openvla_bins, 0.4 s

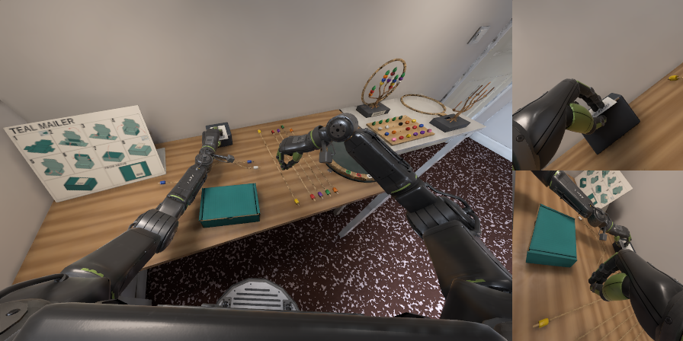R 104 -17 603, -8 62 78, -93 -34 17, 0, tips 15 42 124, 24 50 125, 7 51 125, -10 41 61, -21 41 55. L -180 -160 840, 3 -16 99, -2 99 16, 13, tips 15 -36 125, 24 -63 125, 6 -65 126, -10 -40 66, -21 -39 60. Base. Head 2 50. Camera 1417, 0 -64 -77

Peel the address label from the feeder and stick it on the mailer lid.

128 128 128 128 128 128 0 128 128 128 128 128 128 128 128 128 128 128 128 128 128 128 128 128 128 128 128 128 13 128 125 126 127 130 128 128 131 127 128 128 126 128 128 126 128 128 128 128 128
